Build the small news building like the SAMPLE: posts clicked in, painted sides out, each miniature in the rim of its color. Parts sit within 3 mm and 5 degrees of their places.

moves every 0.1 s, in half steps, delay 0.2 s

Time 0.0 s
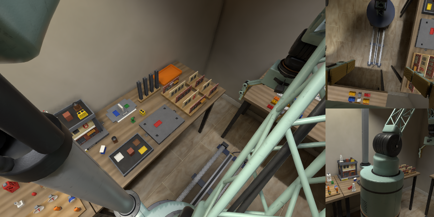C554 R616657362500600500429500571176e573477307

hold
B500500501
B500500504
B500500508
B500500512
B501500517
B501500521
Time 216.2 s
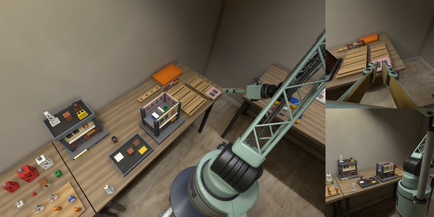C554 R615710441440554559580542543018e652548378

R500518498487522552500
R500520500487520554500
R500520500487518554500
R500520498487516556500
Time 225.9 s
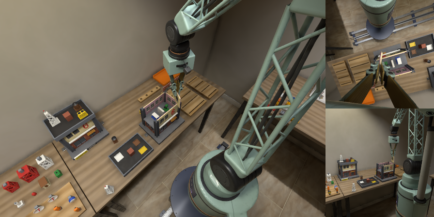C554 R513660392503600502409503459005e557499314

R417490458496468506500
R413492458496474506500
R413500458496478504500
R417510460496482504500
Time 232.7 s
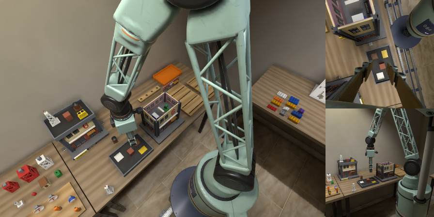C554 R456700341502600502548501412056e504513319

R490554484496476504500
R496540494498490502500
R498526498498496502500
hold
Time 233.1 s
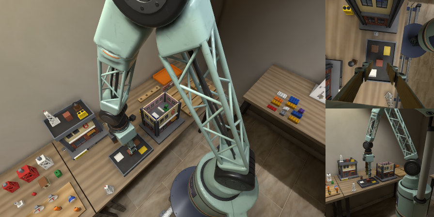C554 R452712336501600500569500428056e493518321

R500504502
hold
hold
hold
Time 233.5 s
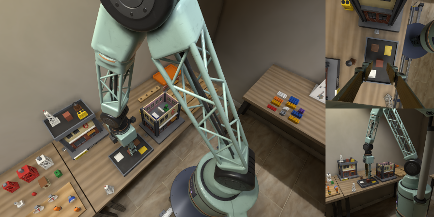C554 R452714336500600500570500429056e492519322

R500514500
R500530500
R500548502
R502552500
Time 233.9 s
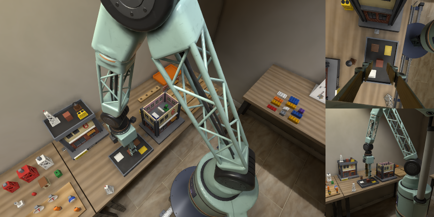C554 R452716336500600500570500429056e489521323

R500544500
R500526500
R500510500
hold
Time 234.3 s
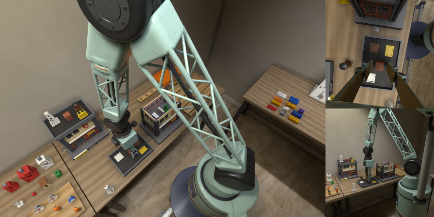C554 R452725336500600500570499429056e481527326

hold
R500500500500500500460
R500500500500500500460
R500500500500500500460
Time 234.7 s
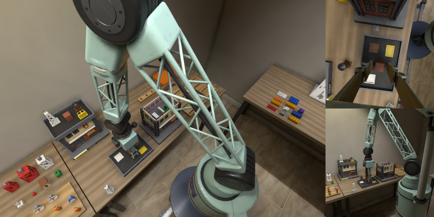C554 R452726336500600500570500429056e480527327

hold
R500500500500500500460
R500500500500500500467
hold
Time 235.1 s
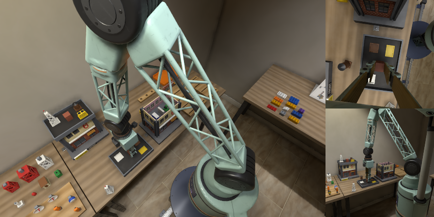C554 R452726336500600500570500429031e480527326

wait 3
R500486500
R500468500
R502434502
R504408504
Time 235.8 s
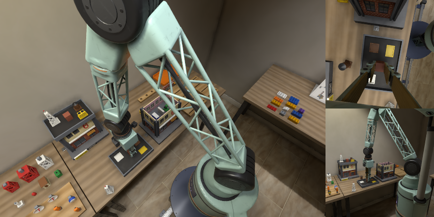C554 R452723336500600500570500429032e483525325

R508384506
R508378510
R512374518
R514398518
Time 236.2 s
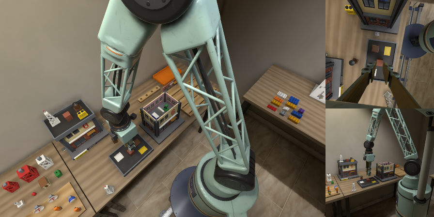C554 R453701338499600500570501429012e505512318

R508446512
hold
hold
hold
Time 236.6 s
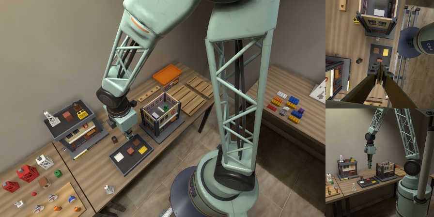C554 R455688340499600500570500429000e519506315

R500512500500500500540
R498526498500500500540
R492550490500500500540
R488568484500500500540
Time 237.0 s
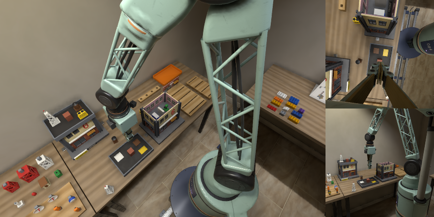C554 R455690340500600500570500429000e516508316

R486580482500500500540
R488576486500500500530
R492564490
R498552496
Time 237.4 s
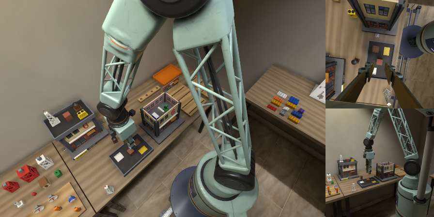C554 R453705337501600500570499429055e500515319

R502534500
R500520500
R500508500
hold
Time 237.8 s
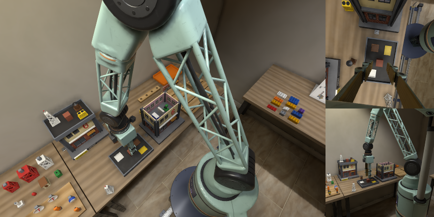C554 R452714337501600500570499429056e492519322

hold
R500500500
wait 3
R500510500
R502520500
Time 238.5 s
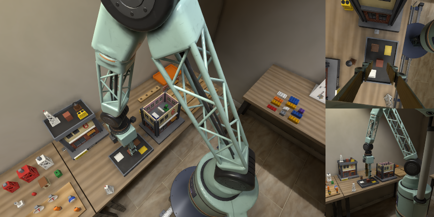C554 R452714336500600500570499429056e492519322

R500538500
R500546500
R500550500
R502540500502500502500
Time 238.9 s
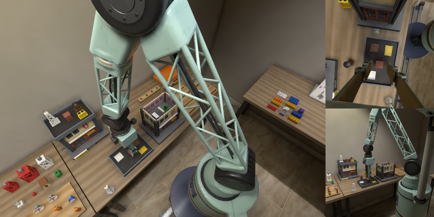C554 R452721336501600500570499429056e485524325

R500528500
R500516500
R500506500
R500502500
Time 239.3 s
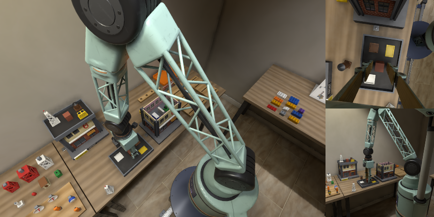C554 R452727337500600500570500429056e479528327

hold
R500500502500500500460
R500500500500500500460
R500500500500500500460
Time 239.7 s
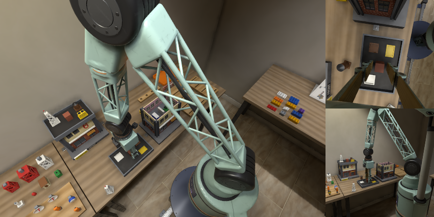C554 R452728337500600500570500429055e479528327

R500500500500500500460
R500500500500500500468
hold
hold
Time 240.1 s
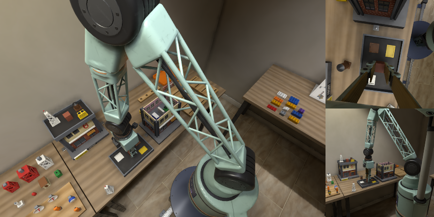C554 R452728337500600500570500429031e479528327

hold
R500484500
R500466500
R502434502
R502410504
R508386506
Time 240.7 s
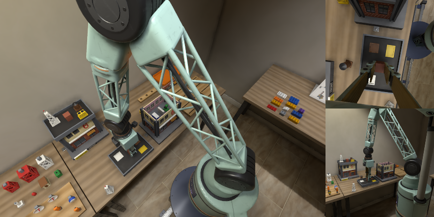C554 R452721337499600501570501429031e486523324

R508376510
R514372518
R520372524
R527380537
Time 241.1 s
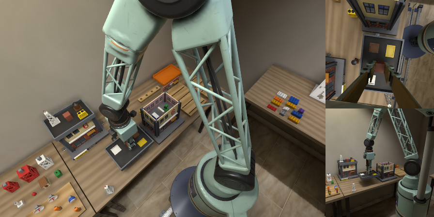C554 R454696339499600500570501429031e511510317

R537388549
R549404565
R558424579
R566452591
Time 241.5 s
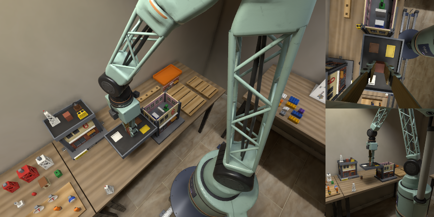C554 R462673348498600499570501429031e534502312

R572476597
R576494602
R576502600
R570512589
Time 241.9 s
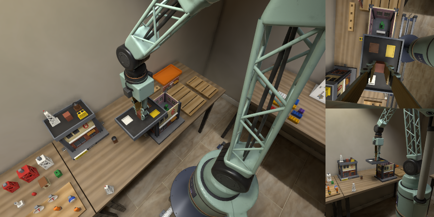C554 R476666367498600498570500429031e544500315

R558522575
R541532553
R525540535
R514536516
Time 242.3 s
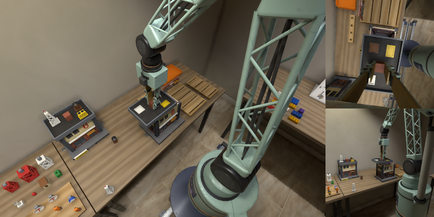C554 R488670383498600498570500428031e545501322

R506528506
hold
R498504502
hold
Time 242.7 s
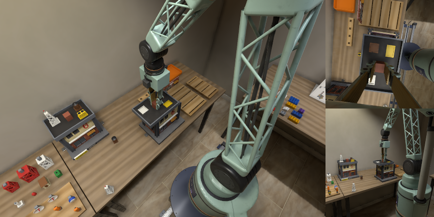C554 R490675385500600500570500429031e541502326

hold
hold
hold
hold
R510500508
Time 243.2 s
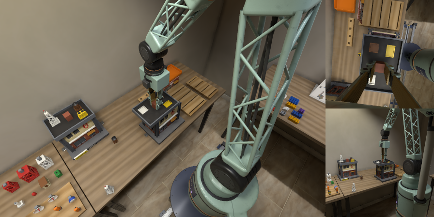C554 R489675385500600500570500429031e541503326

R520502518
R529502527
R533502531
R529502527
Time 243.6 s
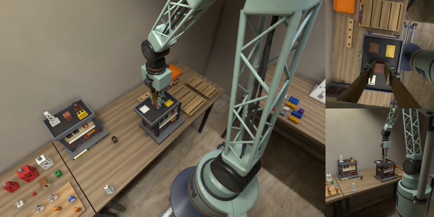C554 R493676388499600500570500429031e542503328

R520502518
hold
hold
hold
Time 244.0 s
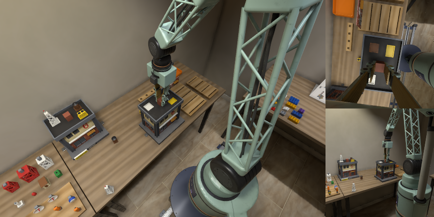C554 R497676392499600500570500428031e544503329

R500502500
R500506500
R500508500
R500508500
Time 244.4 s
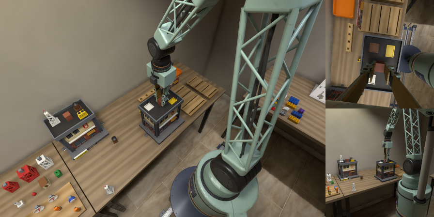C554 R497677392500600500570500429031e543503330

R500508500
R500510500
R500508500
R500508500
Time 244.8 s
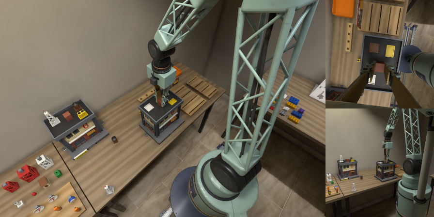C554 R497679393500600500570501429031e542504331

R500500500
hold
hold
hold
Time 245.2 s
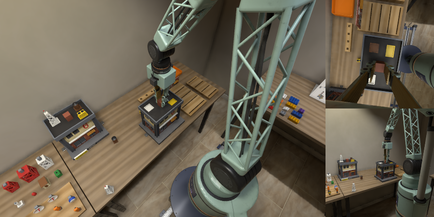C554 R497679393500600500570500429031e542504332

hold
hold
R500500498500500500519
hold
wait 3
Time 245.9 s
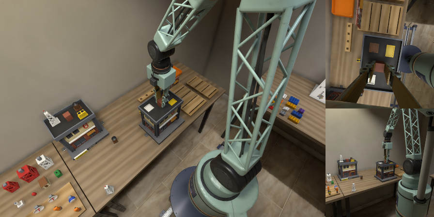C554 R497679392500600500570500429047e542504331

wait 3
R500486500
R500470500500500500510
R500446500
R496434504
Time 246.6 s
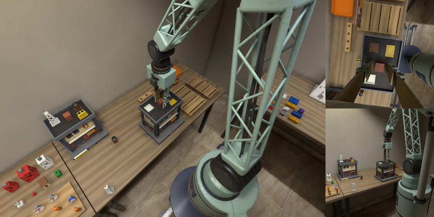C554 R497677392500600500570500429050e543503329

R480440512500498500500
R458460523500496500500
R427492541498494498500
R407516554498492500500
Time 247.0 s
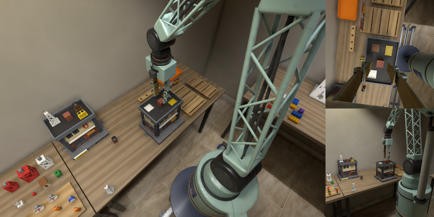C554 R495665394499600501571501429060e547501324

R397540562498492500500
R399552558500492502500
R409564550502492502500
R427576541502494504500
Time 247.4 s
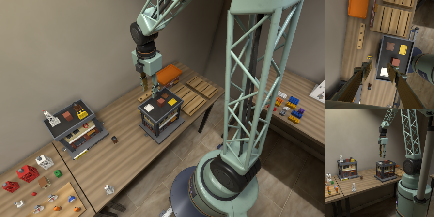C554 R476669405501600499574499433060e531508339

R457590525502496504500
R482602512
R496612502
R500614500
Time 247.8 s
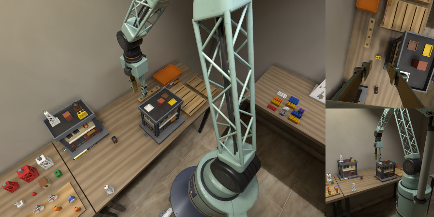C554 R464685412502600498577497436060e516518353

R500610500
R500594498
R502574498
R500558500
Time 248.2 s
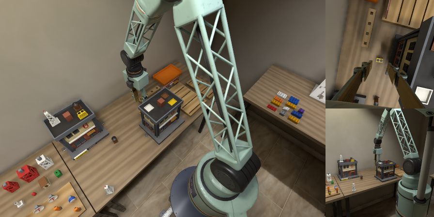C554 R463708412501600499577498436060e506527364

R502540500
R500524500
R500510500
hold
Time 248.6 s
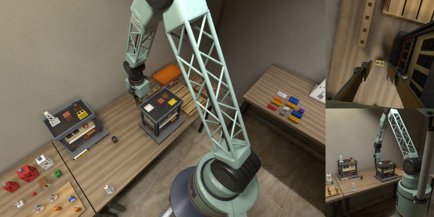C554 R463719412501600499577499436060e502532369

R500500500
hold
hold
R500512500500502500500
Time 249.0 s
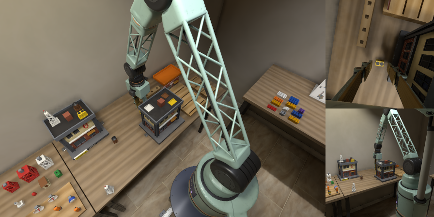C554 R463719412500600500577500436060e502532369

R502528500500504500500
R502544500
R502546498
R500538500
R500524498
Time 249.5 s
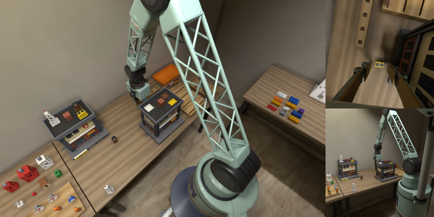C554 R464726412500600500575499434060e498536373

R500510500
hold
R500500500
R500500500502500500472
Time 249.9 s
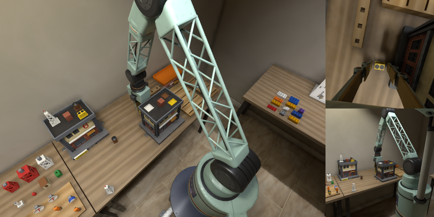C554 R464730412500600500576500434060e497539375

hold
R500500498500500500500
hold
R500500500
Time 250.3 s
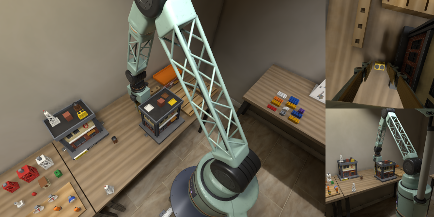C554 R464730412500600500575500434046e497538375

hold
hold
R500500500500500500492
hold
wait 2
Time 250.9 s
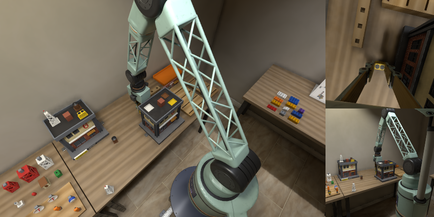C554 R464730412500600500575500434037e497539375

hold
R500486500
R500468500
R500438500
R500414500
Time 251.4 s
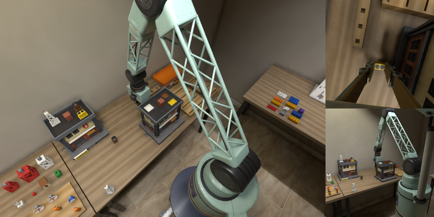C554 R464727412500600500575500434037e498537373

R500390500
R500378500
R500376500
R500378500
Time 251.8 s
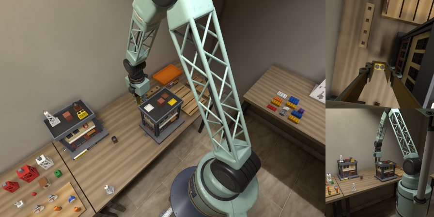C554 R464706412500600501575501434037e509524361

R500388500
R502400500498506500500
R516416496498524500500
R532426493498544500500
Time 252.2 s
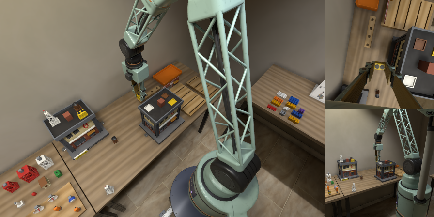C554 R464683411500600501575501433037e520515349

R550440487498566500500
R564452483498578498500
R572464479498578498500
R576472480498572496500
